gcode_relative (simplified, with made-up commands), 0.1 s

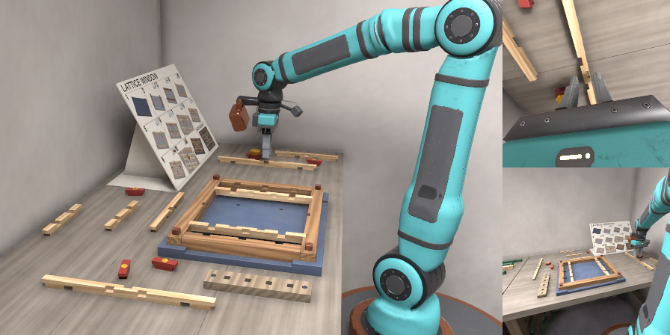R 433 -295 843, 0 0 -100, 10 99 0, 28. Camera 398 1089 1264, 5 -95 -32, -100 -7 4

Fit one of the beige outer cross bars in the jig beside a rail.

G91 G1 X0.0 Y0.1 Z-6.0
